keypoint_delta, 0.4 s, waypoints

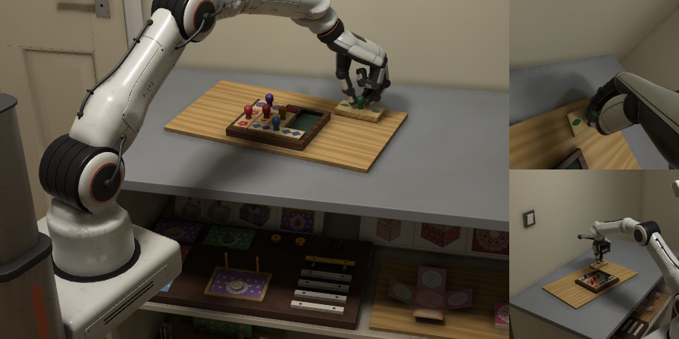R 230 894 1869, 0 100 0, 98 0 19, 9, tips 21 52 177, 31 82 177, 7 82 176, -14 57 87, -30 57 78. Camera 1753, -1 50 86, 100 3 0

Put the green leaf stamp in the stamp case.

R497465498510499497489499503t501515496i499491497m500493497r500500500l501500500
